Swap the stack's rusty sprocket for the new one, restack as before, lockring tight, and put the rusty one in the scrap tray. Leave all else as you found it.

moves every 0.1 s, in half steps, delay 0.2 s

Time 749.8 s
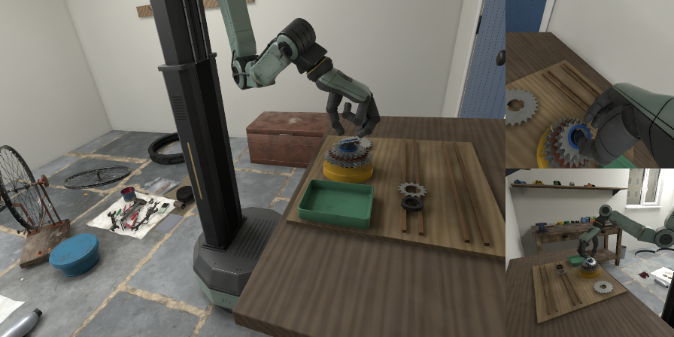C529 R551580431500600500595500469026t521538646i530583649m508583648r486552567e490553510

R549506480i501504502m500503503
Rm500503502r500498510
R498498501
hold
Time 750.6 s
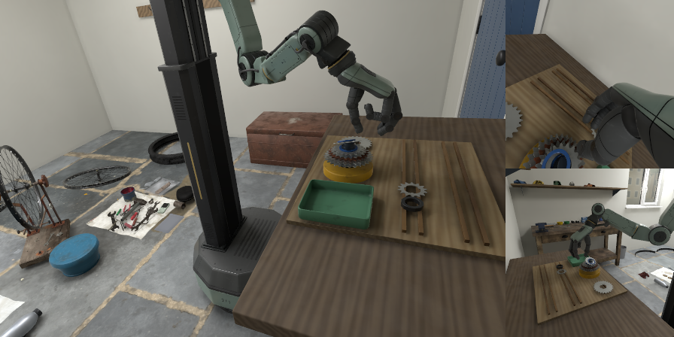C529 R562579426500600500595500469033t520530649i531582650m508582650r487548580e496550504

R479506525469484503500t500492500i500507500m500507500
R479506525469482503500t500490500i500510500m500510500
R482508523470482504500t500491500i500508500m500508500
R483508520471482503500m500505500
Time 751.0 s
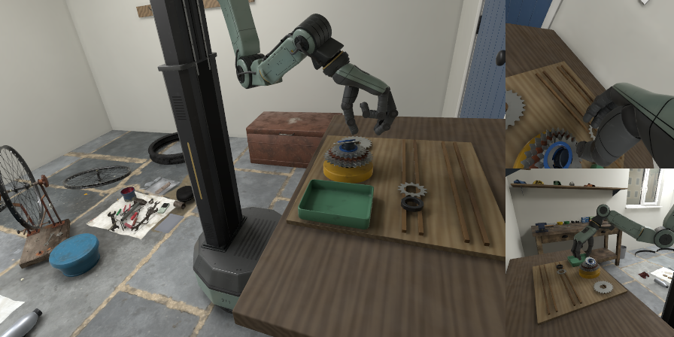C529 R559580429500599484597497477040t520527649i531586650m508586650r487548580e492553512

R481508521473484502500
R478508521477488501500i500501500
R477508522487492500500
R477508519
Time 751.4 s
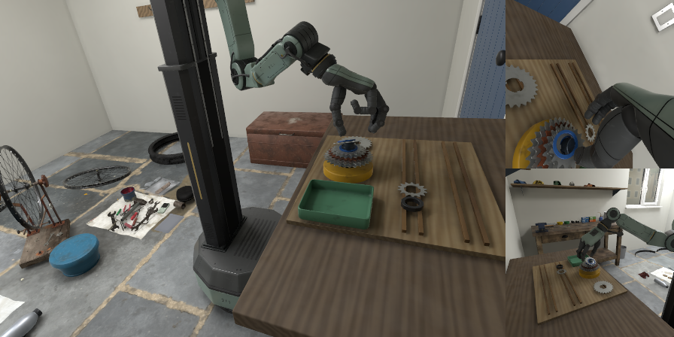C529 R555581432501593462600495491056t519518649i531593650m508594650r487548580e486557524

R483512511
R491516502
R496516495
R499514493
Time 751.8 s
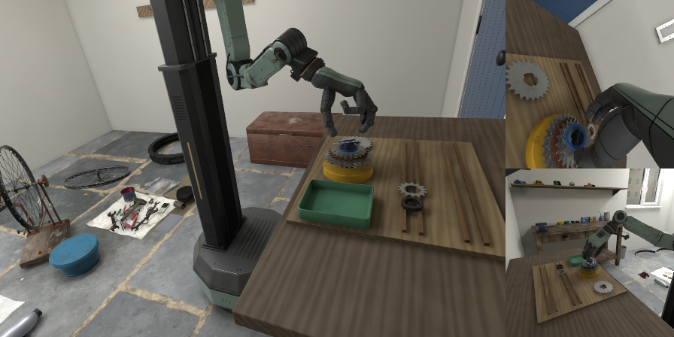C529 R551582436503590457600495495057t519518649i531594650m508594650r487548580e482558531

R502512493
R500512494
R500508497
hold
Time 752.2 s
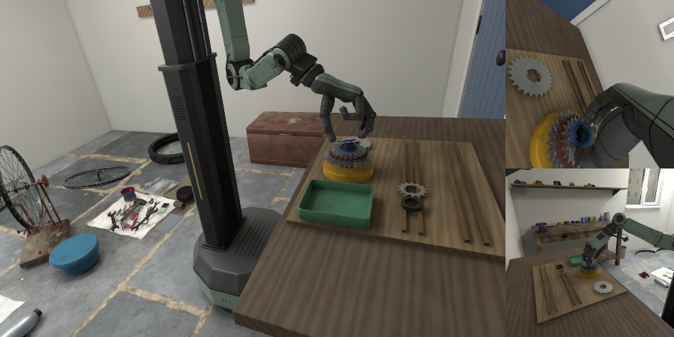C529 R550586435502590457600495495057t519518649i531594650m508594650r487548580e482558531

hold
Rt500503500i500499500m500497500
Rt500506500m500494500
Rt500510500m500491500
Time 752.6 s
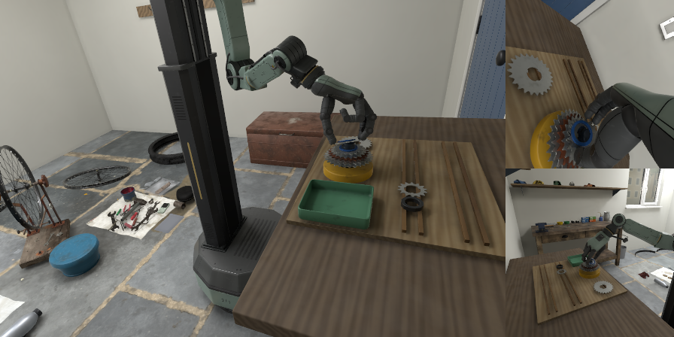C529 R550587435502590457600495495057t519518649i531594650m508594650r487548580e482558531

Rt500511500m500495500
Rt501501499i500498499m500499499
Rt501504499i500496500m500498499r500501497
Rt501505499i500496500r500500496
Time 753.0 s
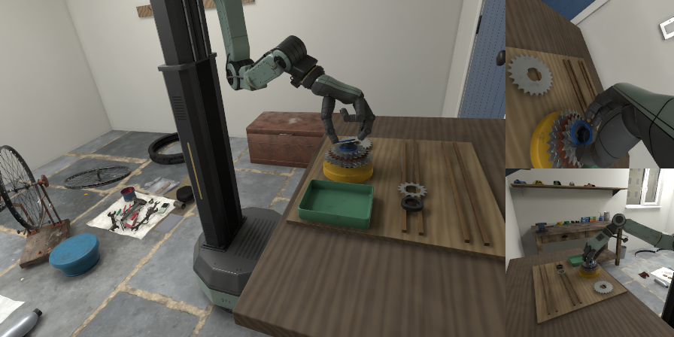C529 R550587435502590457600495495049t519524649i531594650m508589651r487548580e482558531

Rt501507499i499496500m500497499
Rm500496499r500500497
Rr500500497
Rt501507499r500500497
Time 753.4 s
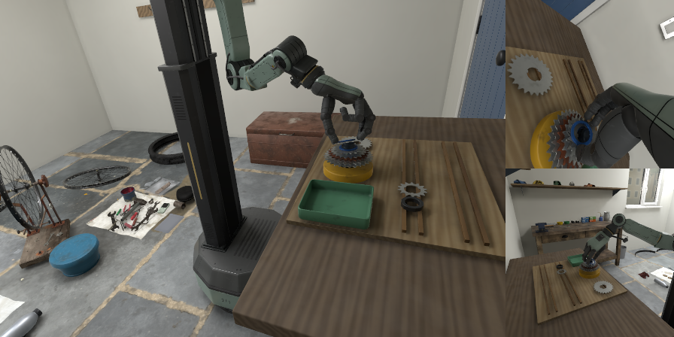C529 R550587435502590457600495495048t519523648i531591650m508589650r487549577e482558531

Rt501509499i500497500r500501497
Rt501512498i500496499m500494498r500501497
Ri500496499m500493498r500501497
R500498497508500501500t501513498i500496499r500501497
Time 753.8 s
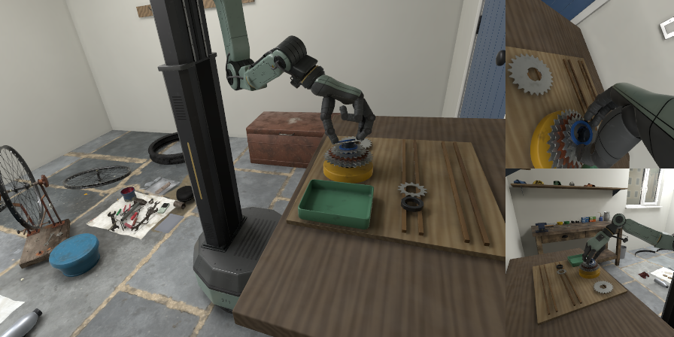C529 R550587435502590457600495495047t519524648i530590650m508589650r487549573e482558531

R500494494520500502500t501514497
R502494493523500502500t502515497m500492497r500501498
R501494492523500502500
R499494493524500501500
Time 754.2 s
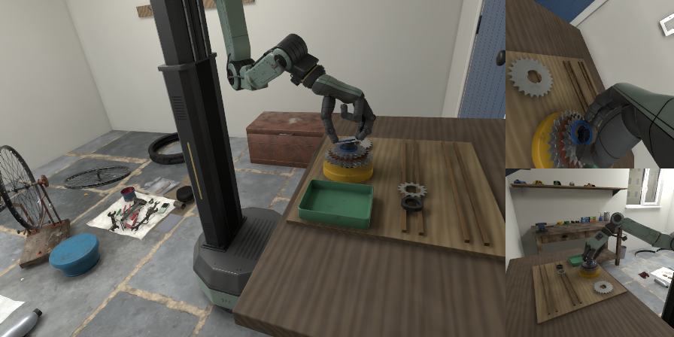C529 R550586435502593464600496495046t519524648i530589649m508589650r486550569e484558527

R500494494524500501500
R500496494523500502500
R501496492523500502500
R501496492524500501500
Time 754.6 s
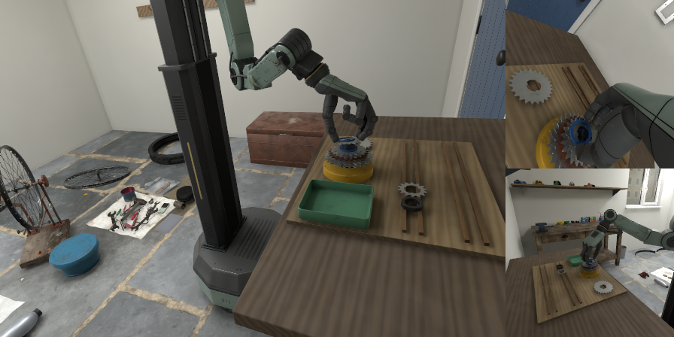C529 R550586434501598481600498494046t520525648i531589649m508590650r486551568e487555517

R499494493521502500500
R499488496513500500500
R500480500
R501476502
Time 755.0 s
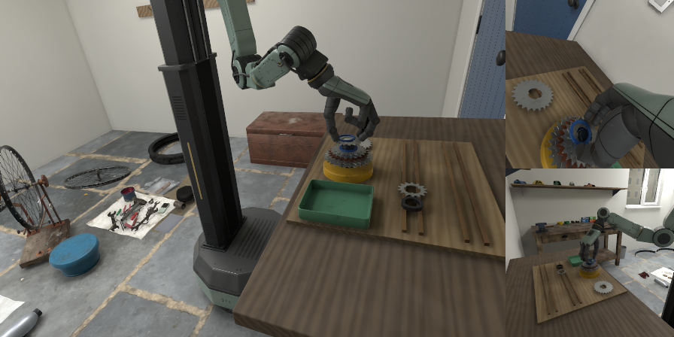C529 R550585433500600498600500494046t520525648i531589649m508590650r486551568e490552508

R501478502
R500486500
hold
hold
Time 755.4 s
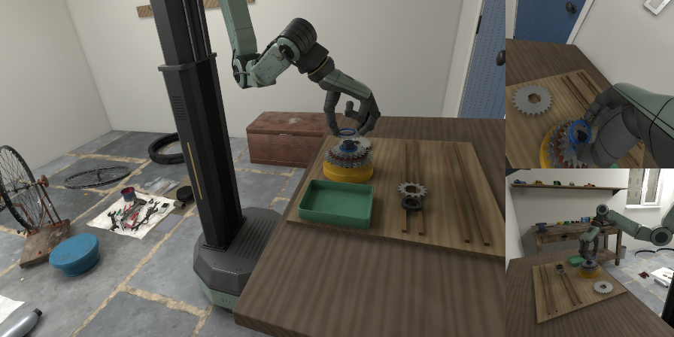C529 R550581433500600500600500494046t520525648i531589649m508590650r486551568e491551506

hold
R519500492500502500500
R541502481500504500500
R562504469501506502500
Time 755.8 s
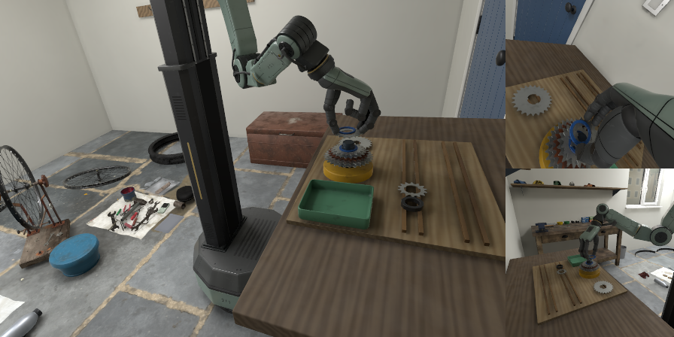C529 R550580433500600500600500494046t520525648i531589649m508590650r486551568e491551505

R578506463500508500500
R586504459499508498500
R586508459499508498500
R581520463499508498500
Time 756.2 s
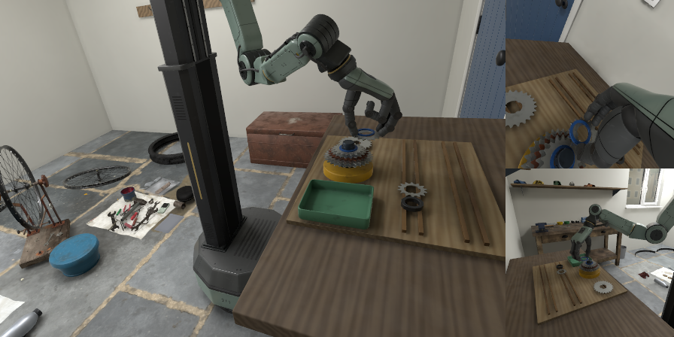C529 R563581427499600501599501490046t520525648i531589649m508590650r486551568e497547499

R571538466499508498500
R552558475499506498500
R534572484497506500500
R516566494497506500500
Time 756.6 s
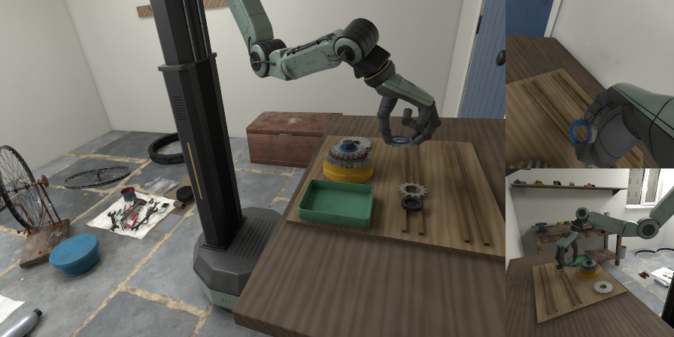C529 R579584419499600501599501485046t520525648i531589649m508590650r486551568e507540491

R503546497497504497500
R499524498497502497500
hold
hold
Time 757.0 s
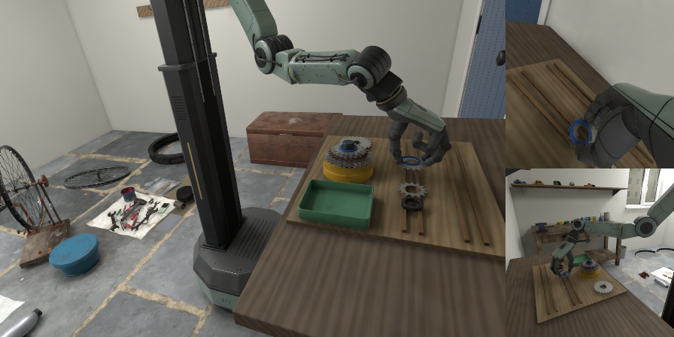C529 R586599416499600501598501481046t520525648i531589649m508590650r486551568e509539489

R498512501
R498524501
R500524500
R500516500
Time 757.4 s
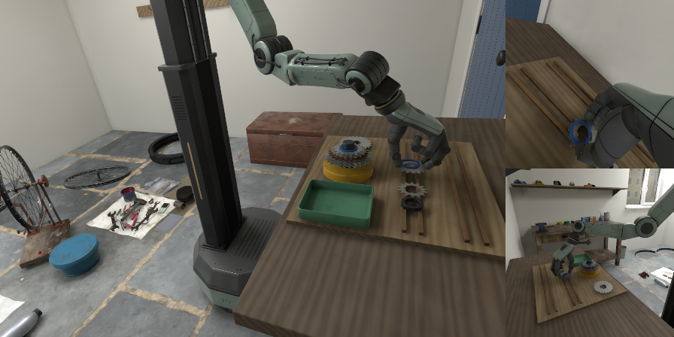C529 R585600416500600500598500480046t520525648i531589649m508590650r486551568e509539490

R500508500
hold
hold
Rm500492498r500501500
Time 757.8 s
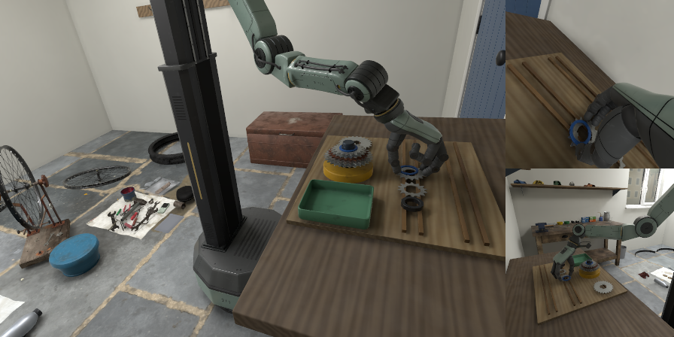C529 R585605416500600500598500481046t520525648i531589649m508590650r486551568e509539490

Rt500508499i499498500m500496499r500500502
Rt500497500i500504500m500503499r500497507
Rt499489501i500509501m500508500r500498508
Rt499487500i500509500m500509500r500499507
Rt500489500i500506500r500500506
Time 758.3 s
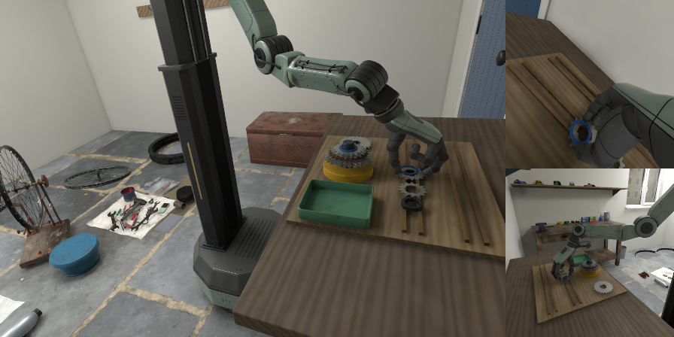C529 R585605416500600500598500480046t520525648i530590650m508591650r487550570e509539490

Rt500496500m500502500
Rt501500500
Rt500501500
Rt500501500
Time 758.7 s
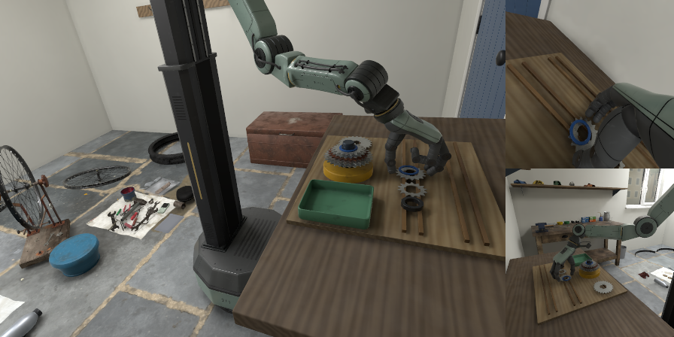C529 R585605416500600500598500480067t519513649i531599650m508599650r487549578e509539490

R500496500500502500500
R500476500500504500500
R498454501500506500500
R495438504500508500500
R487432506500512500500
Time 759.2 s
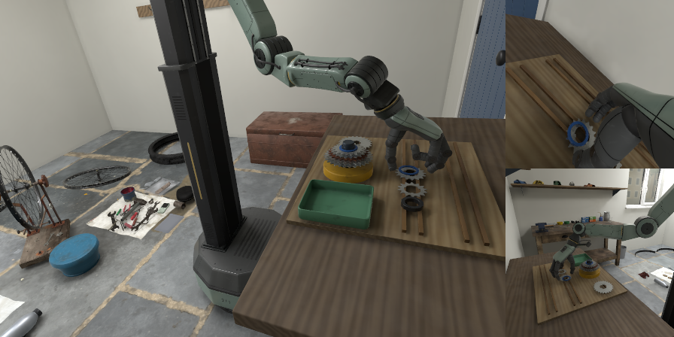C529 R585601416500600500598500478067t520513649i531599650m508599650r487549580e509539490

R471434512501514502500
R450442521501514502500
R429460531500516500500
R412480538501518502500
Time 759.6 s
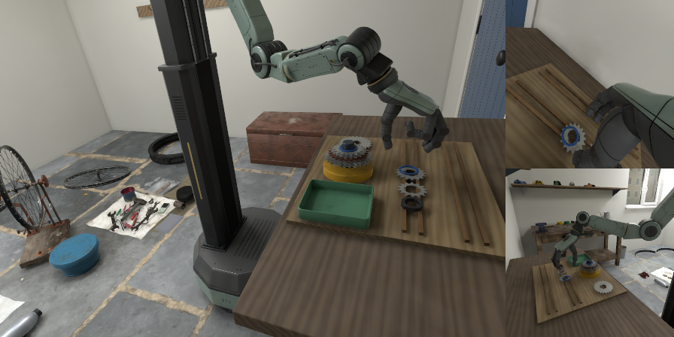C529 R580587418500600500595500469067t520513649i531599650m508599650r487549580e506543494

R403494543501518502500
R403502543501518502500i500499500
R417506535501514502500
R438504526501508502500
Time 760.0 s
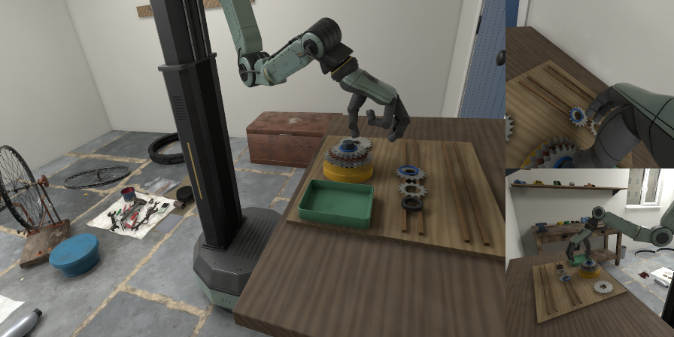C529 R561582427501600499590499456067t520513649i531599650m508599650r487549580e496551506

R468504514
hold
hold
R502500499
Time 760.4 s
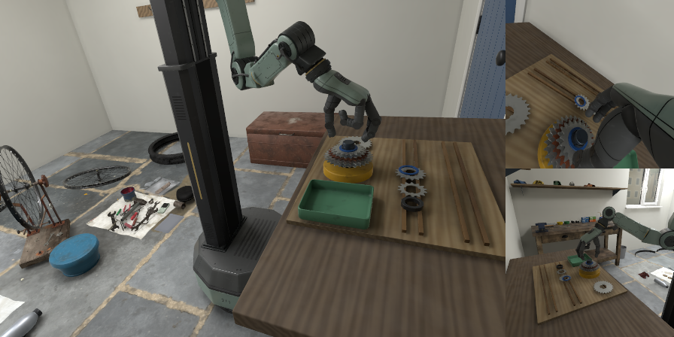C529 R550583431500600499587499452066t520513649i531598650m508599650r487549580e488555516

R500502500
R500516500
R502530499
R502534499
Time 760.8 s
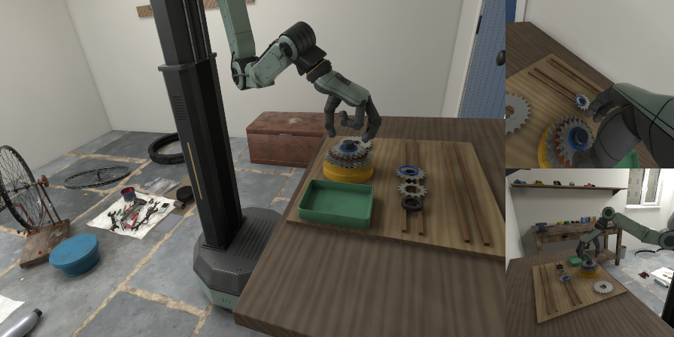C529 R550584431500600500588500452066t520513649i531598650m508599650r487549580e489555516

R500530500
R500518500
hold
hold
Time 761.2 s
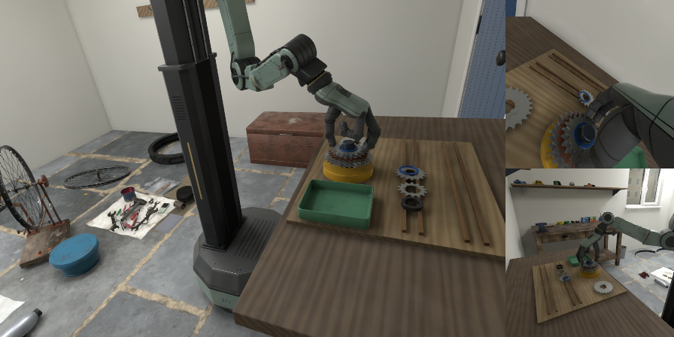C529 R550591431500600500588500452066t520513649i531598650m508599650r487549580e488555517

Rt500502500i500498500m500498500
Rt500505500i500495500m500495500
Rt500509500i500491500m500492500
Rt500511500i500501500m500490500
Rt500501500i500499500m500499500
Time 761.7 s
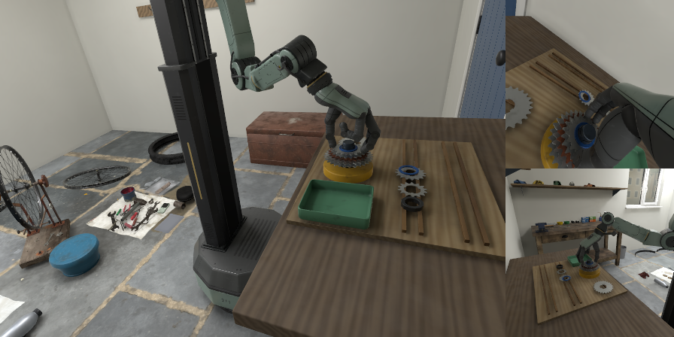C529 R550591431500600500588500452062t519515649i531596650m508596650r487549580e488555517

Rt500504499i500497500m500497499r500500498
Rt500508499i500493500m500495499r500500496
Rt501510499m500495499
Rr500500497
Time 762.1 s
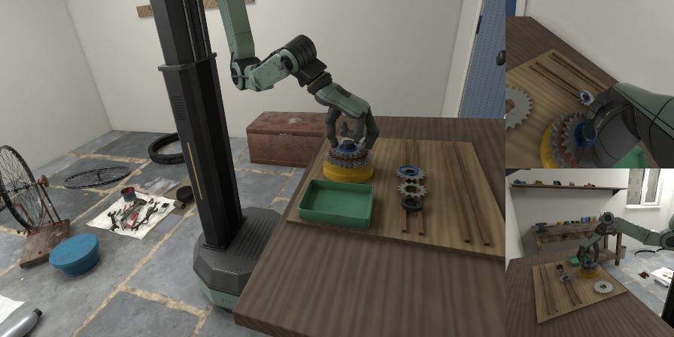C529 R550590431500600500588500452055t519519649i531594650m508592650r487549579e488555517

Rr500500497
Rr500500497
Rr500501497
Rr500501497
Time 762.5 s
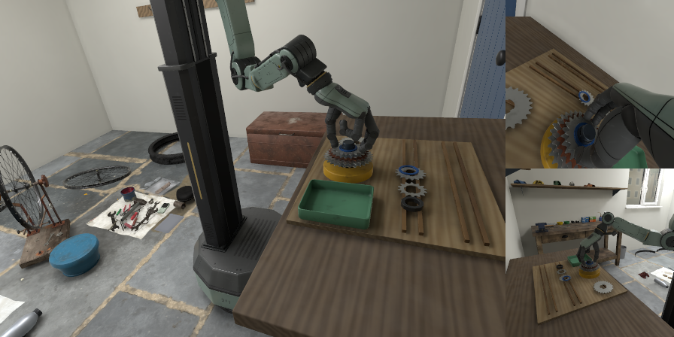C529 R550590431500600500588500452053t520520649i531591650m508592650r487549574e488555517

Rt501511498i499495499m500494498r500501497
Rt501516498i499493499m500491498r500501497
R500500500t501517497r500501497
R500494500i499492499r500501498
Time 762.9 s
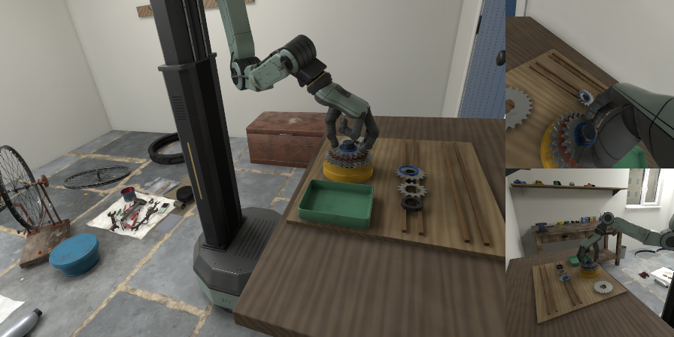C529 R550590431500600500588500452053t520520649i531591650m508592650r486550570e488555517

R500488500m500491497r500501499
R500482500
R501482502
R500482500
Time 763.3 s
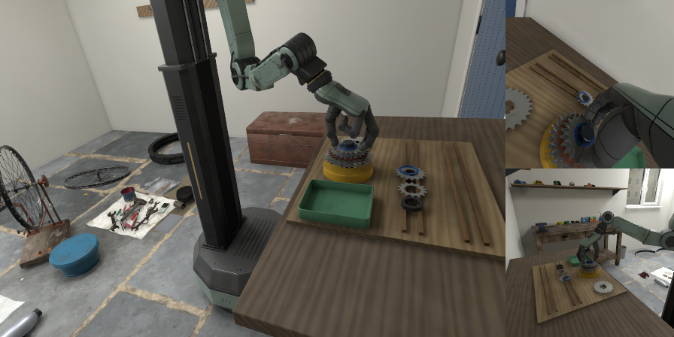C529 R550589431500600500588500452053t520520649i531592650m508592650r486551568e488555517

R500480500
R500472500
R504466502
R521468503
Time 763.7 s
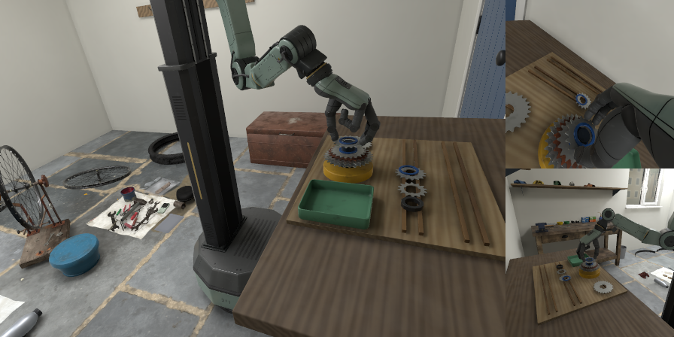C529 R550585431500600500588500452053t520520649i531592650m508592650r486552568e488555516

R542476504
R570490506
R596504511
R605510513
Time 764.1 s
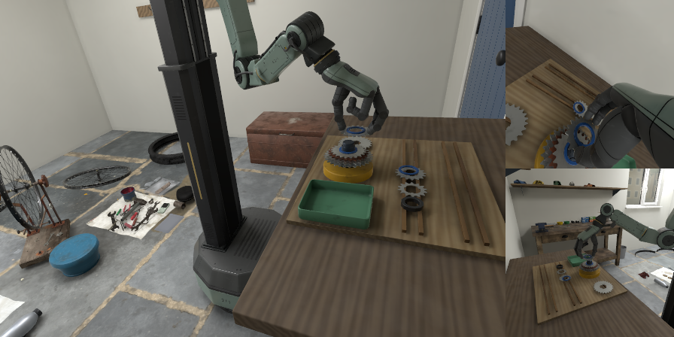C529 R557578432500600500588500452053t520520649i531591650m508592650r486552568e491554513

R604512512
R598522511
R589536509
R569558507
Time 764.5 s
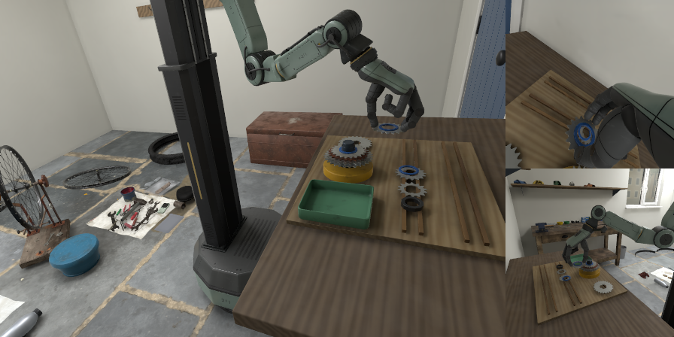C529 R577580434499600500588501452053t520520649i531591650m508592650r486552568e500551510

R549572506500500497500
R525572505
R508558501
R500534500499500498500
